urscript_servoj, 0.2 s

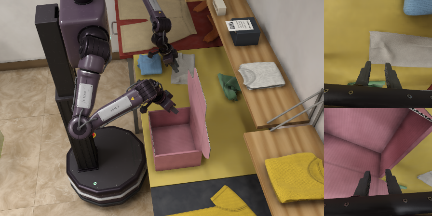R joints -29 42 24 137 -75 -40 69, 377 -287 170, 51 12 -85, -43 89 -13, 31. L joints 76 32 -104 108 -59 -40 144, 467 63 95, 42 -7 -90, 23 97 3, 28. Torso joints 808. Base. Camera 153 -1335 1397, 11 65 -75, 99 -17 -1
servoj([-0.5012, 0.7262, 0.4274, 2.3921, -1.3073, -0.7009, 1.2079]) # right
rq_move(184) # right
servoj([1.3259, 0.5557, -1.8140, 1.8769, -1.0289, -0.6998, 2.5123]) # left
rq_move(189) # left
set_torso([0.808])
set_base([0.000, 0.000, 0.0000])

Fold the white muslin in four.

servoj([-0.5000, 0.7261, 0.4262, 2.3893, -1.3063, -0.7003, 1.2058]) # right
servoj([1.3021, 0.4933, -1.8140, 1.7774, -1.0246, -0.6726, 2.4845]) # left
set_base([0.000, 0.000, -0.0003])
